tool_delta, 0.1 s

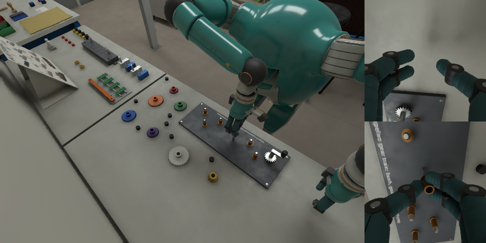R 133 563 381, -7 99 -7, -70 -10 -71, 2, tips 0 -9 146, 12 8 147, -12 11 147. L 324 568 149, 4 100 4, -70 6 -71, 27, tips 0 23 146, 12 -21 147, -12 -22 147. Base. Camera 639, -8 79 61, 99 10 0

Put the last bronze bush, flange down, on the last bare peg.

R502499506500500500499t500504498i500498499m500496499 L500500500500500500501t500500500i500499500m500499500 B500500500
